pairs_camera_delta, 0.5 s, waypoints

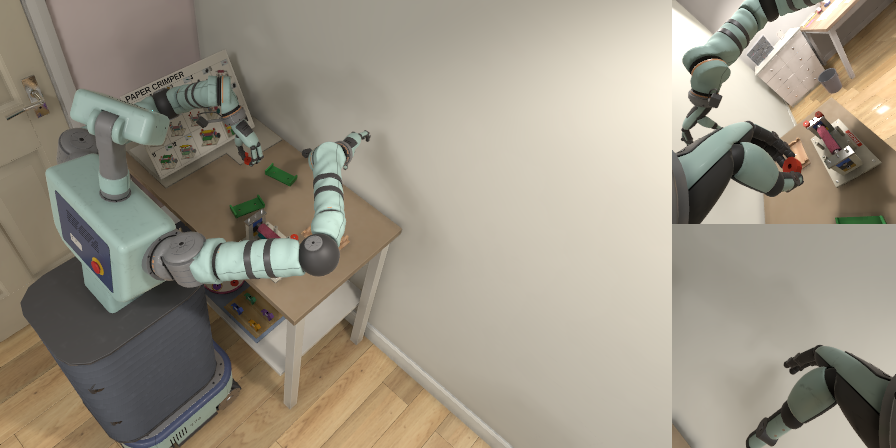R 53 -202 1516, 19 25 95, 54 -83 11, 81, tips 13 -10 103, 18 89 104, 3 90 105. L -243 -180 1500, -10 62 78, -85 -47 26, 16, tips 14 -26 105, 20 -55 105, 5 -54 105. Base. Camera 1363, 9 -62 -78

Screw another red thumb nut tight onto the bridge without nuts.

R: position x=+0 y=+0 z=+0 rotation rx=+0.1 ry=-0.1 rz=+0.1 index index_x=+0 index_y=+0 index_z=+0 | L: position x=+28 y=+96 z=+51 rotation rx=-1.1 ry=+6.6 rz=+7.4 grip=-15 thumb thumb_x=+1 thumb_y=-12 thumb_z=-3 index index_x=-1 index_y=+5 index_z=-1 middle middle_x=+0 middle_y=+6 middle_z=-3 | base forward=+0 left=+0 turn_left=+0.0
